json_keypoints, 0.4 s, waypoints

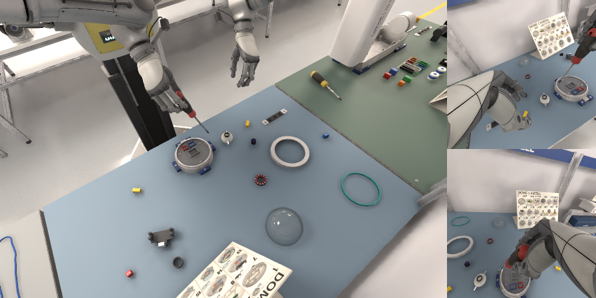R 515 17 252, 20 37 -90, 89 -46 1, 26, tips 15 28 134, 25 70 135, 7 70 135, -11 65 132. L 471 257 196, -3 -33 -94, -100 9 0, 44, tips 14 -21 134, 26 -81 135, 7 -81 136, -11 -44 71. Base. Camera 1014 -153 705, -50 31 -81, 57 82 -4
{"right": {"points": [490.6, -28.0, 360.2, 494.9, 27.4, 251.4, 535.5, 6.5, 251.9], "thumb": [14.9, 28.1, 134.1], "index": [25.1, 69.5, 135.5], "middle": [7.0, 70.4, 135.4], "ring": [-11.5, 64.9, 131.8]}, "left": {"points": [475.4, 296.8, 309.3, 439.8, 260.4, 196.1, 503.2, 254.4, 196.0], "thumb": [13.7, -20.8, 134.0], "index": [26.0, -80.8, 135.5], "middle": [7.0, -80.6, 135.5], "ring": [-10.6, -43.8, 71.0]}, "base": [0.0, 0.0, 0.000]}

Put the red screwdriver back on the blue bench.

{"right": {"points": [504.1, -29.5, 309.4, 498.2, 58.9, 227.0, 529.1, 55.7, 227.1], "thumb": [13.9, 47.0, 129.1], "index": [23.3, 57.1, 132.0], "middle": [7.4, 65.5, 133.8]}, "left": {"points": [505.9, 247.4, 315.5, 473.1, 182.3, 214.9, 536.9, 181.6, 214.8], "thumb": [13.8, -20.6, 134.0], "index": [26.0, -80.4, 135.5], "middle": [7.0, -80.1, 135.5], "ring": [-10.7, -43.8, 71.1]}}
